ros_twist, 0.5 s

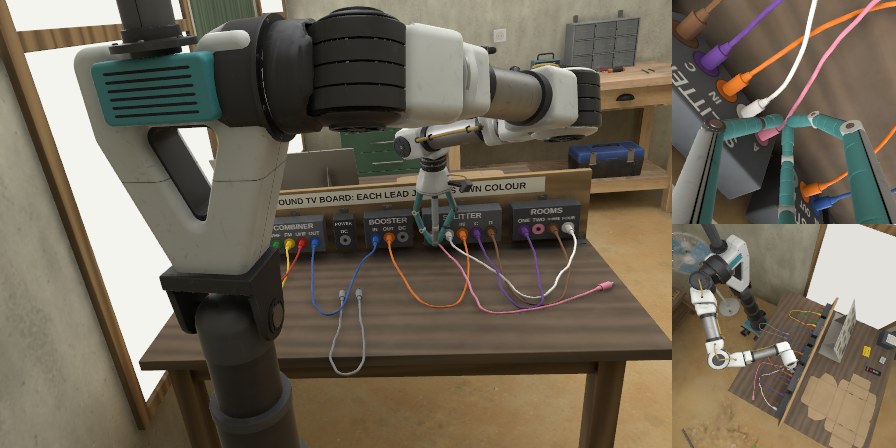R 625 -221 64, 14 2 -99, -60 80 -7, 4, tips 0 -8 199, 7 6 198, -3 7 199. Base. Camera -498 -338 616, 87 29 -40, 27 -96 -11

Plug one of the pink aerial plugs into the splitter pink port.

twist: {linear: {x: -0.003, y: 0.001, z: 0.000}, angular: {x: 0.00, y: 0.00, z: 0.00}}
gripper: {position: 0.006}
thumb: {thumb_x: 0.000, thumb_y: -0.045, thumb_z: 0.013}
index: {index_x: 0.043, index_y: 0.025, index_z: 0.016}
middle: {middle_x: -0.049, middle_y: 0.029, middle_z: 0.018}
cmd_vel: {linear: {x: 0.000, y: 0.000}, angular: {z: -0.002}}
